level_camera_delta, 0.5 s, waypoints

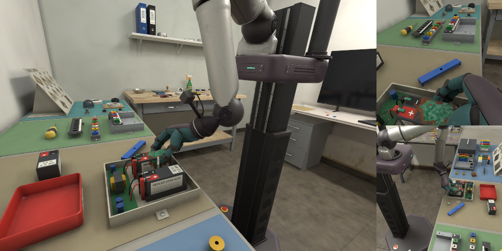R -77 245 444, -57 77 -30, -46 0 89, 36, tips 14 21 124, 25 73 125, 7 73 125, -10 40 59, -21 40 53. Base. Camera 298, 1 31 95, 100 -4 0

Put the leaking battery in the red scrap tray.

R489422491500500501485t507542482i497477493m499477491r499502498l500502497 B500500500
